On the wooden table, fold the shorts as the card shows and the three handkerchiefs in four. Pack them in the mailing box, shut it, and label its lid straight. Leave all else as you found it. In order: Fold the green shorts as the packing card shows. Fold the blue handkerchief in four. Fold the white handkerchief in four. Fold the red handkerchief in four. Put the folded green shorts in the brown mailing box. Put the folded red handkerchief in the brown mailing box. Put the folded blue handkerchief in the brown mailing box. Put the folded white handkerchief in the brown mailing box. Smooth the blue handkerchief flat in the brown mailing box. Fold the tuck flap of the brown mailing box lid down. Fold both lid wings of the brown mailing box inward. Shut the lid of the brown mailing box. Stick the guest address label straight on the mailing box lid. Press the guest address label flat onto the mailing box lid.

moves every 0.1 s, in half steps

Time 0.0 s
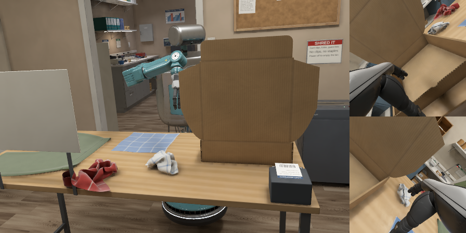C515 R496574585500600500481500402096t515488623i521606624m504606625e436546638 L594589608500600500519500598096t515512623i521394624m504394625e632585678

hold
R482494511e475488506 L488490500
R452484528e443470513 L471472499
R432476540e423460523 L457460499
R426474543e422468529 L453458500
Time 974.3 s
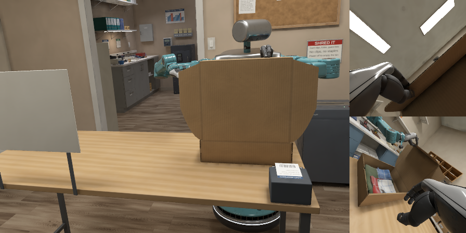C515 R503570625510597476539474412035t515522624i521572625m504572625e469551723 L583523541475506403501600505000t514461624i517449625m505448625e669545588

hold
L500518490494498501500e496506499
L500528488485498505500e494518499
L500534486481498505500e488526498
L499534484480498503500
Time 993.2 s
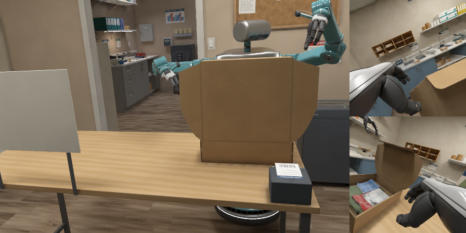C515 R496567620543587475498473404044t515518624i521577626m504577625e469547726 L624513535458588477512531594061t516491624i521416625m504415625e683528608

R473494460502520475500t500498500 L542516473511502520500
R473496460504520473500t500498500i500502500m500502500 L540516475511502520500
R473496458504520473500t500498500i500502500 L540516475511502520500
R475494458502518473500t500498500m500502500 L539520475512502522500t500499500i500501500
R478492451499516472500 L531528477510500527500
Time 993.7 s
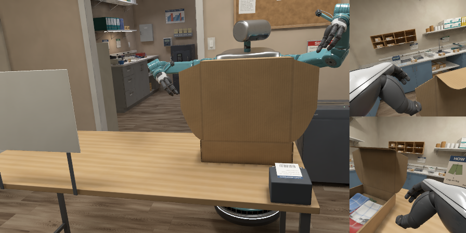C515 R490565610557576469477479405048t515515624i521579626m504579625e467546718 L633517530443581486509523597061t516491624i521416625m504415625e686533609

R481490444497514470500t500498500i500501500 L519538483511496531500e527538506
R484490442495512470500t500499500 L514542486509494533500m500501500
R486490441495510468500t500499500i500501500 L514542486509496533500m499500500
R486488441493510469500 L514542486509496533500t499499500m500501500
R484488440493512469500t500499500i500501500m500501500 L512542486509496533500m500500501
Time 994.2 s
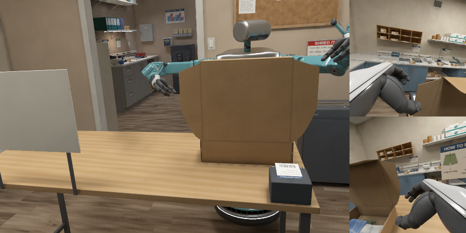C515 R486561593573555460461485409051t515514624i521580625m504580625e466546706 L637527525421560491500515599059t516491624i521416625m504416625e693545610

R484488440495512470500e502500451 L512544486509494533500t500495500i500503500m500501500
R486488439495512470500t500499500i500501500 L512544486507494533500t500498500i500501500m500502500
R486490441495512468500 L512544486507496533500t500496500i500503500
R486490441495512468500t500499500i500501500m500501500e506526452 L512544486509496533500t500501500i500501500m500501500
R488488441493512469500e510534450 L510544486509494533500i500500501
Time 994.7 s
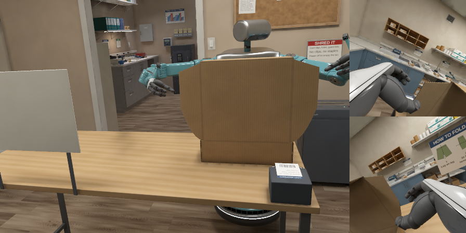C515 R483557577581530450449495414053t515513624i521581625m504581625e468548693 L640537521407535491492506600054t515487624i521419625m504418625e696558613

R490490439493510471500e514534447 L508544487509494533500t500501500i500499500
R498488441492508477500e517532444 L500536486505496528500
R510490440491506483500e521534444 L487536480502498522500
R514488439492504487500e527536441 L480530477497496519500
R515490441492504487500e531534440 L478530479497496519500
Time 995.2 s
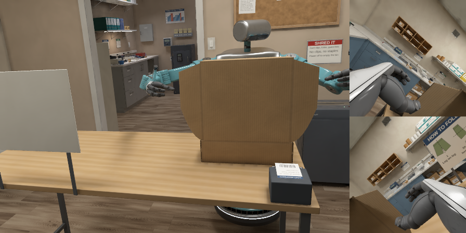C515 R483553561582510444443500418054t515512624i521581625m504582625e473557678 L638546517401512488488500599055t515488624i521418625m504418625e693568614

R517490441490504487500e535532440 L481530481497496519500
R515490443490504487500e539530441 L481526481499496518500
R508496464 L488518488500498510500
R504498487
hold
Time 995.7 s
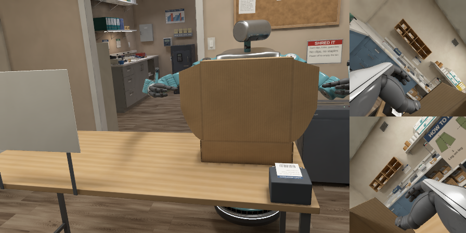C515 R486551549581500442442500419054t515512624i521581625m504582625e480563666 L635551513401500486486500599055t515488624i521418625m504418625e687573613

hold
L500502498
hold
hold
hold
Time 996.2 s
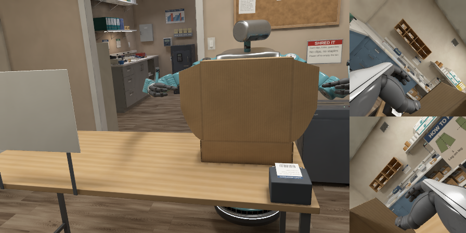C515 R486551550581500442442500419054t515512624i521581625m504582625e480563666 L634551513401500486486500599055t515488624i521418625m504418625e687573613

Re508516497
Re513526492
Re515528491 L500500500
Re514526490
Re518528489
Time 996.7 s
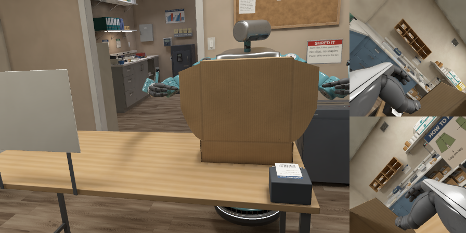C515 R486551550581500442442500419054t515512624i521581625m504582625e483568665 L634551513401500486486500599055t515488624i521418625m504418625e687573613

Re520526487
Re522526486
Re522522484
hold
hold
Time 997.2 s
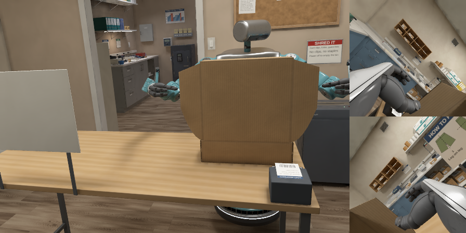C515 R486551550581500441441500419054t515512624i521581625m504582625e488574661 L635551513401500486486500599055t515488624i521418625m504418625e687573613

hold
R517500495t500501500i500499500 L482500503500502500500t500497500i500504500m500504500
R535500490500498500500t501505500i500497500m500498500 L465500508t500496500i500503500m500502500
R544500487500496500500t500502500i500498500 L455500509500502500500t500498500i500502500m500502500
R542498487t500505500i500495500m500495500 L455502509500504502500t500496500i500505500m500505500
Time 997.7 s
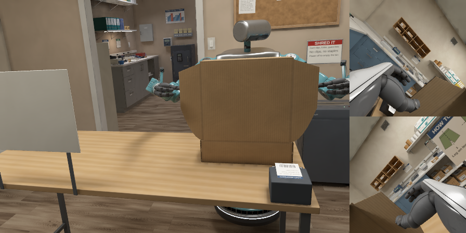C515 R492551548582500443443500418050t515515624i521579625m504580625e489575661 L629551514401501487487500599050t515485624i521421625m504420625e686574612

R542498487500496500500t500504500i500495500m500495500 L457500509t500496500
R539500490t500504500i500495500m500495500 L459500509500504500500t500496500i500505500m500505500
R525500494t500504500i500495500m500495500 L475498506t500496500i500504500m500505500
Rt500501500i500499500m500499500 Lt500496500i500503500
R502500500t500505499i500496499m500498499 Lt500496500i500503500m500502500
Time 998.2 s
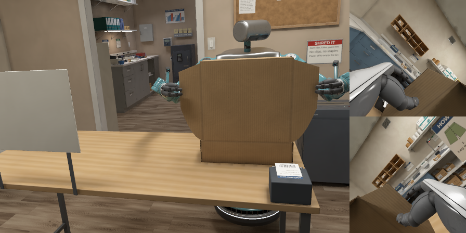C515 R500551546583500444444500417038t515520625i521573626m504574625e491576659 L621551516401500490490500599037t515479624i521428625m504428625e684575612

Rt500500499i500499500m500499500 Lt500499500i500501500
Rt500505499i500496499m500498499 Lt500497500i500503500m500501500
Rt500503500i500497500m500496500 Lt500496500i500504500m500505500
Ri500496500m500496500 Lt500495500i500505500
Rt500502501m500496501 Lt500495500i500505500m500505500
Rt500502501i500497501m500496501 Lt499496500i500505500m500505500
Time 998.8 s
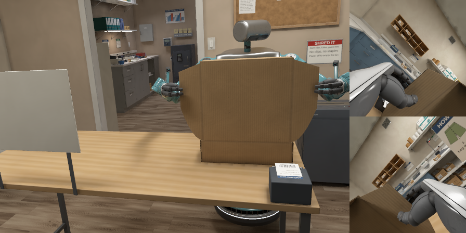C515 R500551546583500444444500417029t516525624i521568625m504569625e491576659 L621551516401500490490500599027t516475624i521433625m504432625e684575612

Rt500503500i500496500m500495500 Lt499496500i500505500m500505500
Rt500505500i500495500m500494500 Lt500496500i500505500m500505500
Rt499505500i500494500m500494500 Lt500496500i500505500m500505500
Ri500495500m500495500 Lt500496500i500505500m500505500
Rt500504500i500495500m500494500 Lt500495500i500505500m500505500
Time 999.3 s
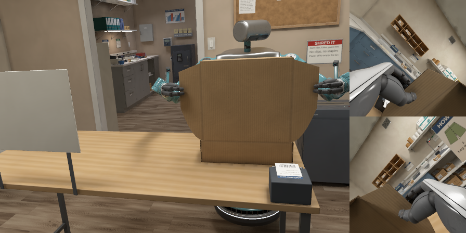C515 R500551546583500444444500417016t515530625i521561626m504561626e491576659 L621551516401500490490500599012t515468624i521441625m504440626e684575612

Rt500505500i500494500m500494500 Lt500495500i500505500m500505500
Rt500505500i500495500m500494500 Lt500495500i500505500m500505500
Rt500505500i500494500m500494500 Lt500495500i500505500m500506500
Rt500505500i500494500m500499500 Lt500495500i500505500
Rt500505500 Lt500496499i500503499m500501499
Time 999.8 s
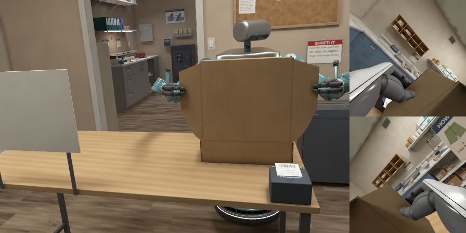C515 R500551546583500444444500417002t515537625i521554626m504554626e491576659 L621551516401500490490500599001t515463625i521447626m504447626e684575612

Rt500502500i500497499m500499499 Lt501489496i499506497m500503498
Rt501507497i499493497m500495498 Lt502483493i499512494m500505497
Rt502514494i499489495m501493497 L498502500t502480491m500505497
Rt502521492i499488495m501493497 Lt502478492i499511495m501507497
Ri499491496 Lt502480493
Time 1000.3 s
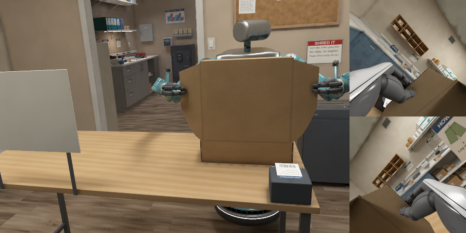C515 R500551546583500444444500417000t515535625i522549625m505550624e491576659 L620551516401500490490500599000t515461624i521448625m504448625e684575612

Rt502521493m500497499 Li498512495
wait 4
R497500496
hold
hold
hold
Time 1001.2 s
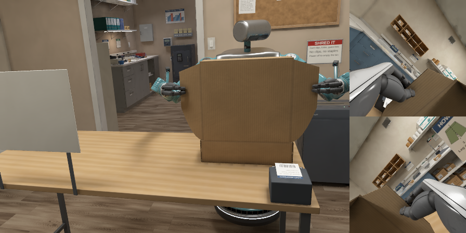C515 R500551546583500445445500417000t515535625i521549625m504550624e491576659 L621551516401500490490500599000t515461624i519448626m505448626e684575612

R503502508500510500500 L501502508500490500500
R509502517500518500500 L501502518500482500500e552498522
R514502522500522500500 L498502527500478500500e561492524
R518504521500522500500t503521492i499493496 L495504529502480500500e542502523
R524504520498522500500 L487504533500482500500e512532522
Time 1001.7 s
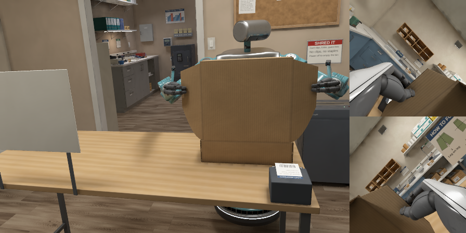C515 R501551550574501433433501426000t515536625i521549625m504550624e485578667 L621551520403500475475500597000t515460624i519448626m505447626e694575616

R530502519498524500500 L483504533500478500500t502482493m500509495
R532502519500526500500 L481504533500476500500
R531502517500528500500 L479504532500474500500t501484494i501515494m500511495
R531502515500528500500 L479504532502474502500
R531502515500528498500i499492496m500495497 L477504530502472502500
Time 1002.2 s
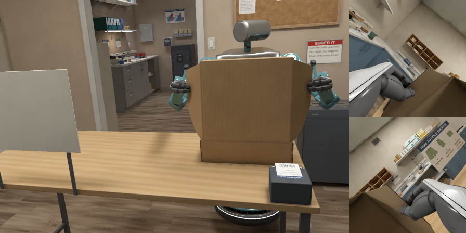C515 R506551555559501419419499441000t515537624i521549625m504550625e494592669 L620551527410500456456501590000t516460624i522448626m504447626e686591622

R533502515500526498500 L476502528500472500500i496512495m500509495
R534502513500526500500 L474502529500474500500
R534502511500524500500 L474502527500478500500
R534502509500522500500e556522485 L473504523500480500500e447522509
R525502506500514500500 L478504516502486500500
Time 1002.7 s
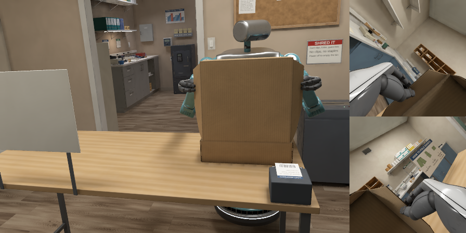C515 R513551559536500407407500464000t515537624i521549625m504550624e510602665 L615551534424500435435501576000t515461625i520448626m503448625e670600625

R514500502500506500500
L492504501
L494504501500500500500
hold
hold
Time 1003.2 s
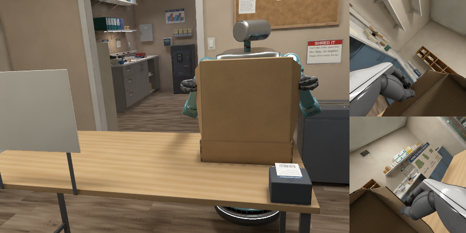C515 R514551559533500406406500467000t515537624i521549625m504550624e512602665 L614551535427500432432501573000t515461625i520448626m503448625e668601626

hold
R518502499502506500500 L485504507502494500500
R528502499502516500500e534506484 L476504512502486500500
R534502498500518500500e536502482 L470506515502482500500e450508502
R534502498500518500500e534500482 L468506513502480500500e455502499
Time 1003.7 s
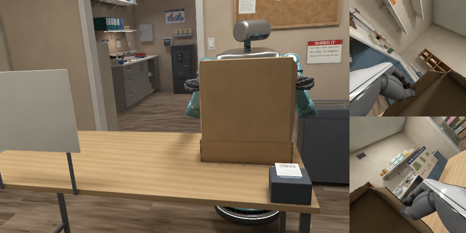C515 R517551560524500403403500476000t515537624i521549625m504550624e517603662 L612551537433500426426501567000t515461625i520448626m503448625e661603626

R536502496502518500500e533496480 L467506511502482500500t501481493m502508497e457498497
R537502494502516500500e533494478 L467504509502482500500e459494497
R537502492502516500500e531492477 L467504507502484500500e463490494
R535502490500514500500e525490480 L468504505502486500500e466490493
R527500492500506500500 L478504504502492500500e479492495
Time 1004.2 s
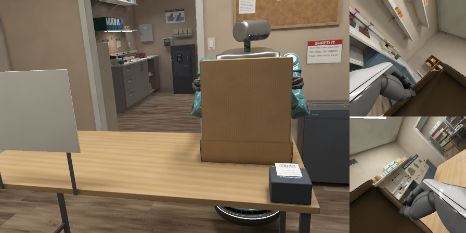C515 R523551559508500400400500492000t516536625i522550625m504551624e525602657 L606551539446500416416501554000t515462625i520448626m504448626e652601625

L486504500
hold
hold
R518500499502492500500t501511497i499496499m500497499e494500499 L488502504500506502500t500490497i500506498m500505498e506500497
R523500502502488500500t500499500i500501500m500499500e484498503 L486502510500510502500t500501500i500501500m500501500e513498496
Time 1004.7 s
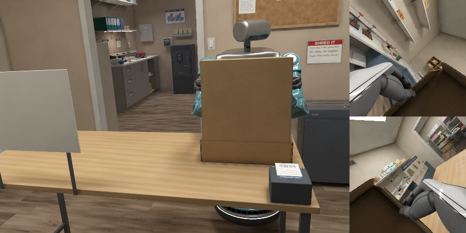C515 R524551559505500400400500495001t516536625i522551626m504552624e525601657 L605551540449500414414500551000t515462625i520448626m504447626e651601625

R523500504500484500500m500501500e477498506 L486502514500514500500i500499500m500499500e524498496
R520502509500482500500m500499499e471500511 L488502516502518500500i500501499m500501499e530500497
R518504513502482500500t500502499i500499500m500499499e474504516 L493504519502518500500i500501499m500501499e531504501
R517506517502482500500e479508520 L496506523500516500500i500503499m500503499e530508507
R518510521500482500500t501499499i500505500m500504499e482512525 L497510529500516500500t500503499i499497499m501498498
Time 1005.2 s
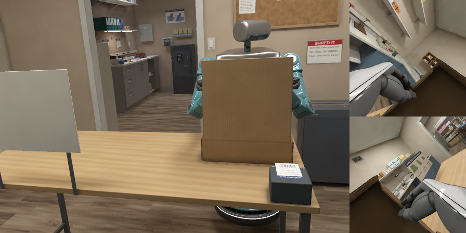C515 R529552562517500401401500483010t515530625i522554627m503556626e519602660 L603552544439500421421500561009t515466626i520443627m504442628e658601625

R516512526500482500500t501502499i499505499m501502499e480514528 L497514531502518500500t500499498i500499498m501501497
R517514530502484500500t500497499i500513499m501508499e479514532 L500514535502518500500t500504498i500493498m501496497
R516518534502484500500t500500499i499507495m501503500 L504516536500516500500t500501499i501497498m500500497
R512522537502484500500t499495500i499513495m500507500 L508520539500516500500t500506500i501492498m500494498
R510526539500486500500i500506499m500504500 L509526541500514500500i501495500m500495499
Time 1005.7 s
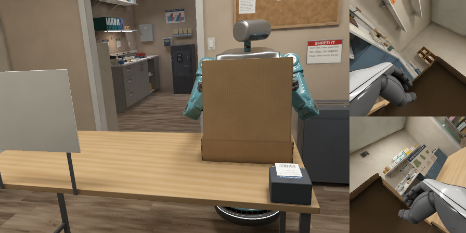C515 R533556571531500405405500469020t516529624i521566623m504563625e514606669 L603556554428500430430500572016t515469624i520437624m505438624e667605631

R508528539500488500500t500491500i500506501m500509500 L512528538500512500500t500510500i501491501m500490501
R508528537500490500500t500487500i500506502m500512500 L512528537500510500500t500513501i500489502m500488502
R508528535500492500500t500490500e481512546 L510528535500508500500t500510500e537512530
R507528531500494500500t500495500i500504501 L509528531500506500500
R503520520 L505518519i500498500
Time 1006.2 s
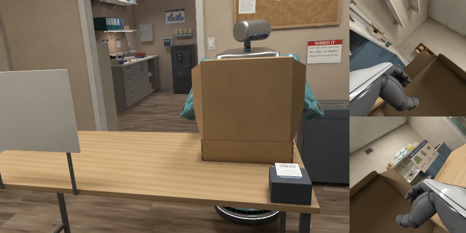C515 R535563581539500408408500461045t515516624i521576625m504577625e509610681 L606563564423500437437500577043t515482624i521424626m505424625e677609639

L503506506
hold
hold
L500500500
R487494496 L509496490
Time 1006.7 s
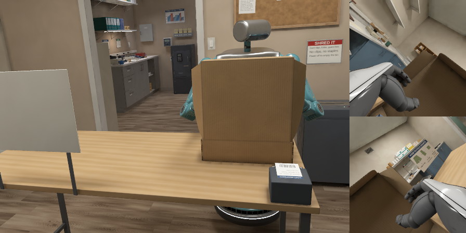C515 R535564582539500408408500461045t515516624i521577625m504577625e509611683 L606564565422500437437500578044t515483624i521423625m505423626e678610640

R466486489 L524486474
R449480484 L538478461
R442478481 L542476459e535472476
R442476481 L542476459e537470478
R442476483 L542476457e533470478
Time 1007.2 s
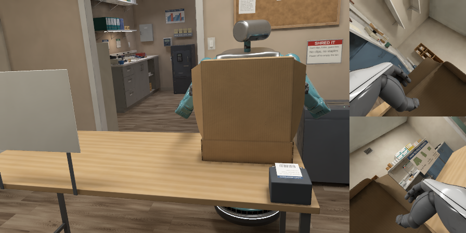C515 R523559578539500408408500461045t515516624i521577625m504577625e501606682 L615559556422500437437500578044t515483624i521423625m505423626e685604636

R444476483 L542476457
R444476483e461468498 L542478459
R442476483 L542476459
R442476483 L540476459
R460482480t500502500i500499500m500498500 L524482464t500499500i500501500m500501500
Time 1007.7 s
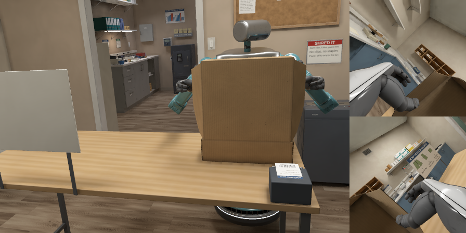C515 R508553573539500408408500461045t515516624i521577625m504577625e492598681 L626553544422500437437500578044t515483624i521423625m505423626e692597631

R490490473500502500500 L499492470500498500500
R509498468t500503500m500501500 L478498475t500498500
R515502467500502500500t500506499i500496499m500499500 L470500479500498500500t501493499i500505499m500503499e468498479
R515498469500504500500t500502500i500498500m500498500 L470500481500496500500t501500500i500501500m500501500e468498481
R517498469t500503500i500498500m500499500 L470498481t500495500i500504500m500503500
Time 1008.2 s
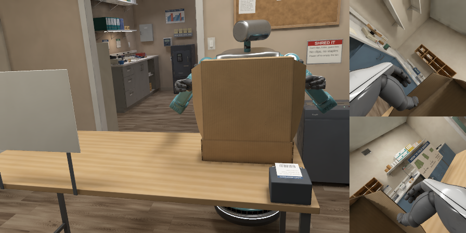C515 R509552565538500407407500462038t515521624i521573625m504575625e496597673 L622551537423500436436500577037t515478624i521427625m505426625e686595626

R517500467t500507499i500495500m500497500 L470500479500498500500t500500501i500501500
R515500467500502500500t500499500i501500500m500500501 L472500478500498500500t500497500i500502500m500501500
R512500476t500505499i500496499m500498500 L477500485t500491498i500506499m500504499
Rt500497501i500501500m500498500 L489498494500498500500t500501500i500500501m500501500
Li500499500
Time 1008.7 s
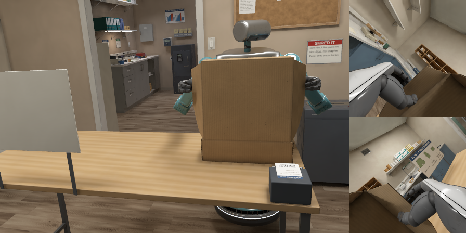C515 R512551558536500407407500464032t515525624i521570625m504573625e500596667 L616551533425500434434500575028t515473623i521431625m505429625e678595623

hold
R500500500
Rt500503500i500498500m500498500 Lt500498500i500503500m500503500
Rt500506500i500496500m500496500 Lt500495500i500504500m500505500
Rm500496500
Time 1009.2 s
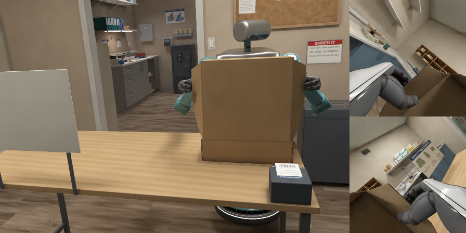C515 R512551559536500407407500464028t515526625i521569625m504569625e500596667 L616551533425500434434500575029t515475624i521431625m505432625e678595623

Rt500505500i500496500m500496500 Lt500496500i500504500m500505500
Rt500505500i500496500m500496500 Lt500496500i500504500m499505500
Ri500496500m500496500 Li500504500m499505500
Rt500504500i500496500m500496500 Lt500496500i500504500m500505500
Rt500505500i500496500m500496500 Lt500496500i500504500m500505500
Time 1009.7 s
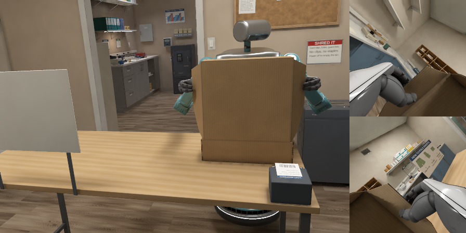C515 R512551559536500407407500464016t515532625i521563625m504563625e500596667 L616551533425500434434500575017t516470624i521437625m504439625e678595623

Ri500496500m500495500 Li500504500m500505500
Rt500505500i500496500m500495500 Lt500496500i500504500m500505500
Rt500505500i500496500m500495500 Lt499496500i500504500m500501500
Rt500505500i500496500m500495500 Lt499496500i500505500
Rt500505500i500496500m500495500 Lt500496500i500505500
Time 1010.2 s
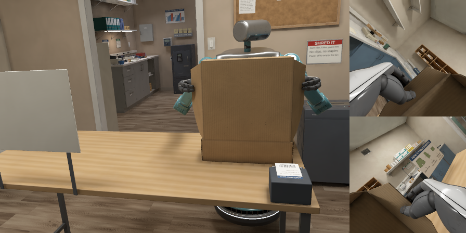C515 R512551559536500407407500464003t516539625i521557625m504556625e500596667 L616551533425500434434500575007t515464624i521443625m504442626e678595623

Rt499505500i500495500m500495500 Lt500496500i500505500
Rt499501500i500495500m499500500 Lt500496500i500499500
Ri500495500m500500499 Lt500496500i500499500
Rt501512496i500494498m500496498 Lt500495500
Rt502523490i499488494m501492496 Lt500495498i500506498m500502499
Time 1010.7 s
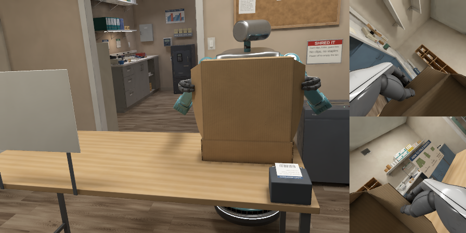C515 R512551559536500407407500464000t515539625i521554626m504555625e500596667 L616551533425500434434500575002t515459625i521443626m504442626e678595623

Rt504531485i499483491m501489495 Lt502486494i499513495m500506497
Lt503477489i499520492m501509496
Rt503528486 L500500500t503475487i498520491m501509496
hold
Lt501474487i492517492m500506497
hold
